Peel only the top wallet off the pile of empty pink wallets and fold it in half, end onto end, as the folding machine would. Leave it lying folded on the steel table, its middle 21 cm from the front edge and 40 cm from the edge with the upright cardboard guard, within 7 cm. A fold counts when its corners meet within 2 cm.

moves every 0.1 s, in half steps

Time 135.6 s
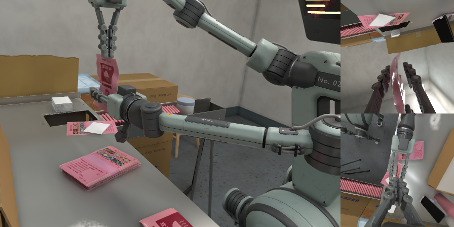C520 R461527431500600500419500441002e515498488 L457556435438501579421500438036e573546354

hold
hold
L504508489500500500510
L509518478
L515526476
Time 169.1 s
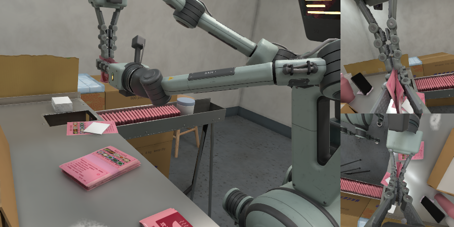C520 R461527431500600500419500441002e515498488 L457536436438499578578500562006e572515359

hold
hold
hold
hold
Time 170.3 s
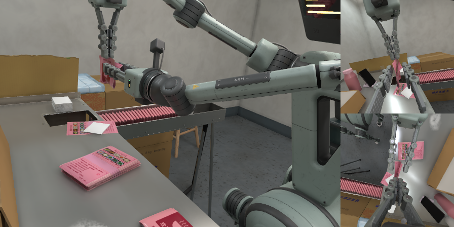C520 R461527431500600500419500441002e515498488 L468536422438498578578500562030e581511342

L500500500500500500470
hold
hold
hold
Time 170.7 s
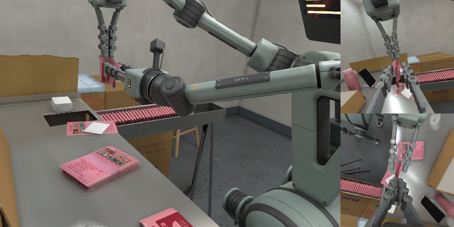C520 R461527431500600500419500441002e515498488 L468536422438498578578500562020e581511342

hold
hold
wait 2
L500500500500500500528
hold
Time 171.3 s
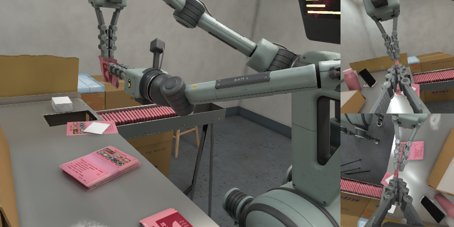C520 R461527431500600500419500441002e515498488 L468536422438498578578500562002e581511342

hold
hold
hold
hold
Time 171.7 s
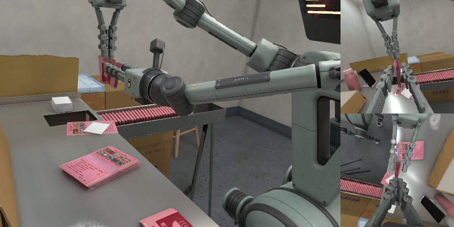C520 R461527431500600500419500441002e515498488 L468536422438498578578500562029e581511342

hold
hold
L513502485500500500510
L536502455
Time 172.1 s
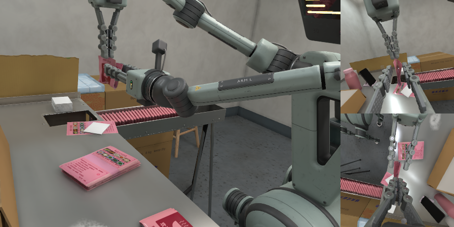C520 R461527431500600500419500441002e515498488 L471536419438499578578500562031e582511340

L550500434
L553500434e547484446
L537500454
L517500479500502500500
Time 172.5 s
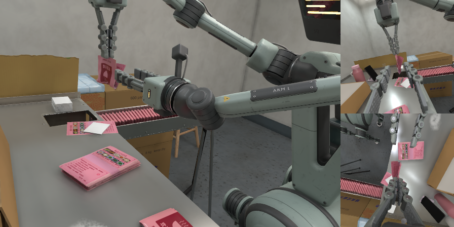C520 R461527431500600500419500441002e515498488 L480536407438498578578500562041e591508329

hold
hold
hold
hold
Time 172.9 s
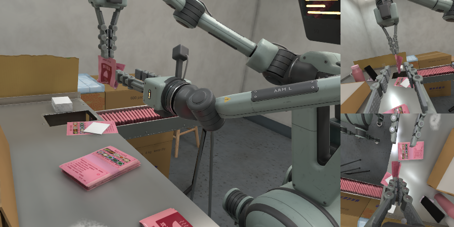C520 R461527431500600500419500441002e515498488 L480536407438498578579500562041e592508329

R489512496495502506500 L520488480
R478522491490504513500 L540476460500500500503
R474524489489504516500 L546472452
R473526491489504516500 L546474455500502500504
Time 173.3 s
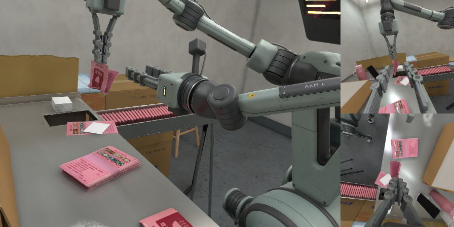C520 R456531429491599494418489444002e514501492 L488532399438498578578500562043e599505323

R468536492486506521500 L545474453e551470474
R467544493482508526500 L545474453e550470477
R467548493482510529500 L546474455e553472477
R465550491482510529500 L546474455500500500504e554474479
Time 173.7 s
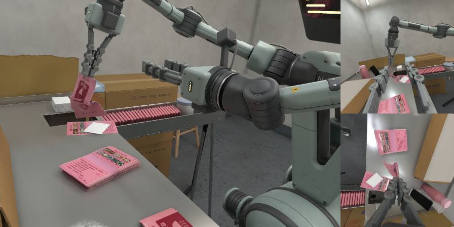C520 R449541427471594483419466452002e515507502 L498526389438498578578500562046e611499317

R465550491482508529500 L545474453e554478481
R465550494482508529500 L544472456e555486480
R468550494484508528500 L544474456e556494477
R471552495485510529500 L543476457e553506474
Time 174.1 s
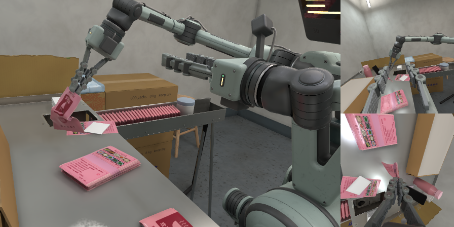C520 R442552425450583475426444462002e517514511 L508520379438498578578500562049e623495312

R472554494486510531500 L525484473
R472554494486508531500 L507496492
R471554495485508529500
R474554495485508529500
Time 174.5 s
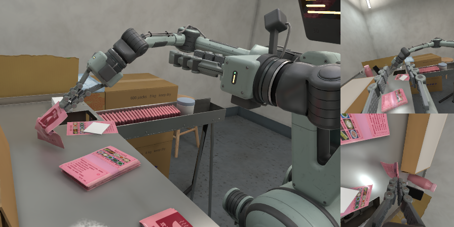C520 R435564424431566471439425474002e518522517 L510519376438498578579500562049e628496310

R479552496488508527500e502524509
R485552497490506523500 L500500500
R488548497491504522500
R490550500493504520500
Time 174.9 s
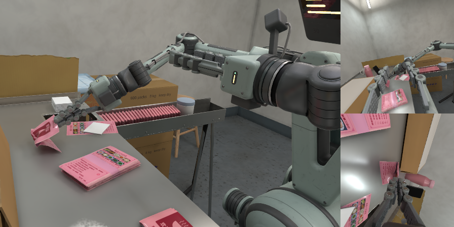C520 R432576423419550469453414483002e518528517 L510519376438498579579500562049e628496310

R498550501494502515500
R506548501496500511500
R508538504498500504500
R509530505500502497500
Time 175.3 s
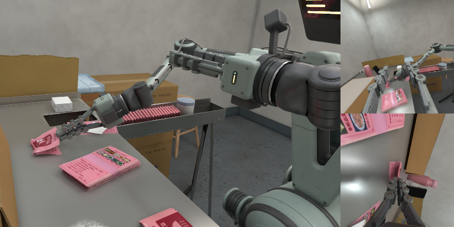C520 R433585424416544469458410485002e518533517 L510519376438498579579500562049e628496310

R509522505504502492500
R508518504504500489500
hold
hold
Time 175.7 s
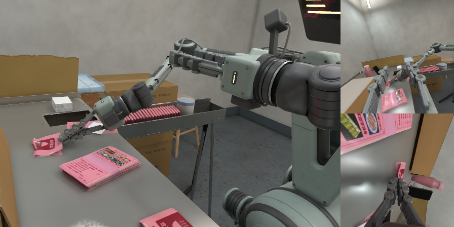C520 R435588424419550470453413484002e518533517 L510519376438498579579500562049e628496310

R500500500502500499500
hold
hold
hold
R502494499500500500512
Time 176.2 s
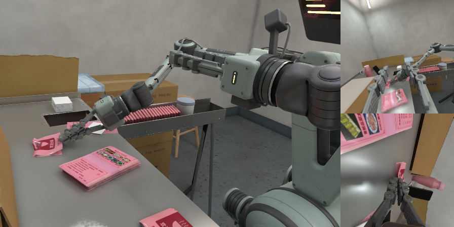C520 R435588424419550470453414483002e517533517 L510519376438498579579500562049e628496310

R503490500
R510490503
R518492507500500500518
R526486511500500497500e512490519
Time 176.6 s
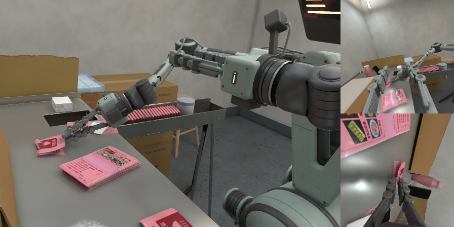C520 R438586425419551470452414483011e518533519 L510519376438498579579500562049e628496310

R533476513502500493524e514484522
R535464513504500489500e515482523
R533460513506500485500e512484516
R518472507504500489500e506488508
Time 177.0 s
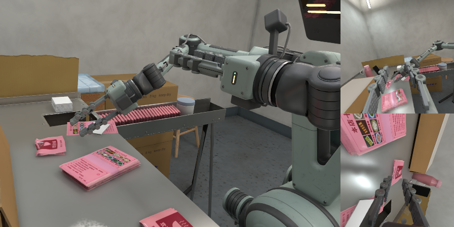C520 R445578428424558472446418480030e521529523 L510519376438498579579500562049e628496310

Re501496502
hold
hold
R502498499
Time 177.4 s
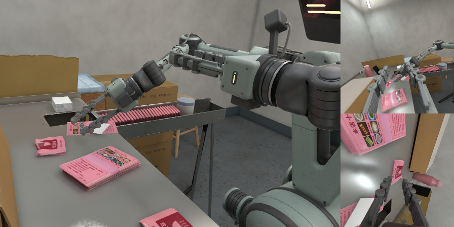C520 R445578428424559472445419480030e522529524 L510519376438498579579500562049e628496310

hold
R500500500
hold
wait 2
R538492514500500500515
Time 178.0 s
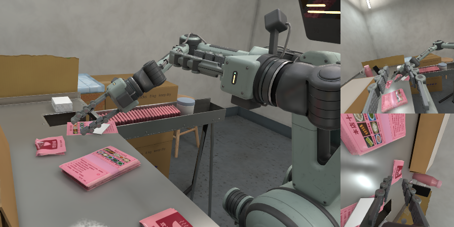C520 R446578428424559472445419480030e522529524 L510519376438498579579500562049e628496310

R578486529500500500530
R592486535
R590496535500500500539
R583502532
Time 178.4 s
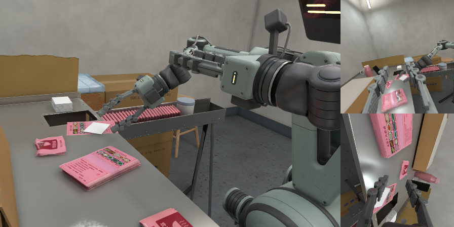C520 R465576436424558472445419480059e530531534 L510519376438498579579500562049e628496310

R571502526
R542502516
hold
hold
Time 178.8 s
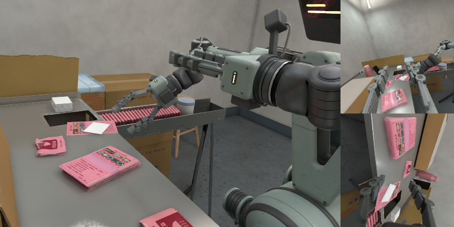C520 R473576438424558472445419480070e535533539 L510519376438498579579500562049e628496310

R500500500
hold
hold
hold
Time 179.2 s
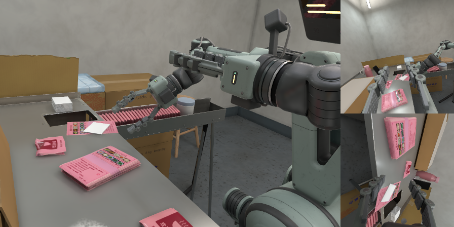C520 R473576438424558472445419480070e535533539 L510519376438498579579500562049e628496310

hold
hold
hold
hold
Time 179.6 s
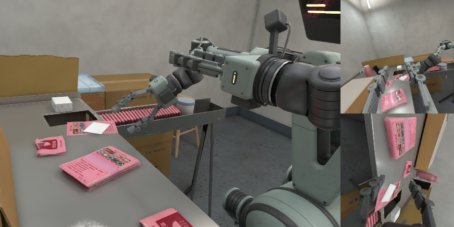C520 R473576438424558472445419480070e535533539 L510519376438498579579500562049e628496310

done
